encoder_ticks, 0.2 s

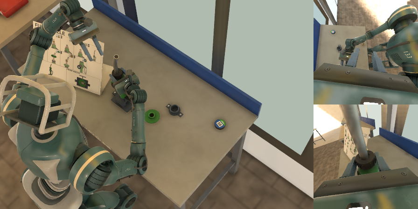R joints 32 1 -31 99 -118 61 -35, 486 124 245, 24 94 -26, 97 -25 0, 52. L joints 103 30 -48 86 -51 102 -24, 373 66 547, -18 -65 -74, -97 25 2, 38. Torso joints 343. Base. Camera -149 -858 1826, 34 39 -86, 66 -74 -8
2413,2062,1695,3169,710,2741,1653,52,3224,2394,1498,3031,1467,3208,1774,38,343,0,0,2048

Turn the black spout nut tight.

2355,2040,1676,3248,505,2694,1795,41,3225,2395,1498,3032,1467,3208,1774,38,343,0,0,2048
